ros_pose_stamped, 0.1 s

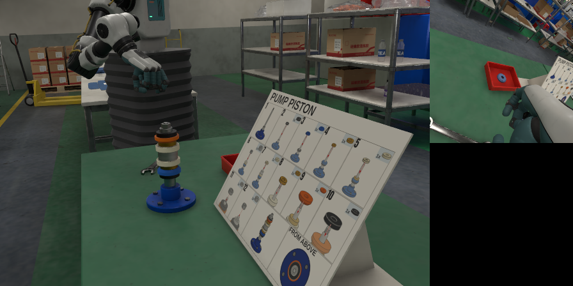R 509 -376 1016, 0 0 -100, 90 43 0, 17, tips 17 24 106, 17 70 107, 6 43 75, -10 40 66, -21 39 60. Base. Camera 1483 -1062 1209, -69 67 -29, 70 71 -4
pose: {position: {x: 0.5093, y: -0.3761, z: 1.0159}, orientation: {x: -0.534, y: -0.845, z: 0.002, w: 0.000}}
gripper: {position: 0.0172}
thumb: {thumb_x: 0.0168, thumb_y: 0.0245, thumb_z: 0.1064}
index: {index_x: 0.0172, index_y: 0.0698, index_z: 0.1074}
middle: {middle_x: 0.0062, middle_y: 0.0435, middle_z: 0.0745}
ring: {ring_x: -0.0102, ring_y: 0.0400, ring_z: 0.0661}
little: {little_x: -0.0209, little_y: 0.0391, little_z: 0.0597}
base: {forward: 0.0000, left: 0.0000, turn_left: 0.000}

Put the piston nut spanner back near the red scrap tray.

pose: {position: {x: 0.5105, y: -0.3753, z: 1.0155}, orientation: {x: -0.534, y: -0.845, z: 0.003, w: 0.000}}
gripper: {position: 0.0175}
thumb: {thumb_x: 0.0168, thumb_y: 0.0239, thumb_z: 0.1070}
index: {index_x: 0.0172, index_y: 0.0694, index_z: 0.1076}
middle: {middle_x: 0.0055, middle_y: 0.0435, middle_z: 0.0741}
ring: {ring_x: -0.0100, ring_y: 0.0401, ring_z: 0.0663}
little: {little_x: -0.0212, little_y: 0.0385, little_z: 0.0593}
base: {forward: 0.0360, left: 0.0519, turn_left: -0.071}
